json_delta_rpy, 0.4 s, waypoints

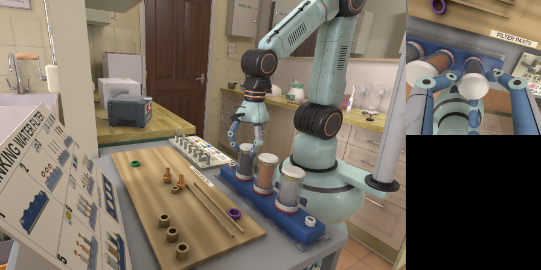R 264 -12 133, -1 -1 -100, -29 -96 1, 48, tips 0 -32 146, 27 17 146, -28 17 146. Base. Camera 719 475 382, -49 -82 -31, -87 50 6

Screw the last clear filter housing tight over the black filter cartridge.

{"arm": {"position": {"x": 0.1, "y": 1.1, "z": 0.0}, "rotation": {"roll": -0.2, "pitch": -0.5, "yaw": -23.4}, "grip": 0.23, "thumb": {"thumb_x": 0.0, "thumb_y": 22.5, "thumb_z": -9.1}, "index": {"index_x": -28.6, "index_y": -17.0, "index_z": -14.9}, "middle": {"middle_x": 27.8, "middle_y": -18.6, "middle_z": -14.6}}}
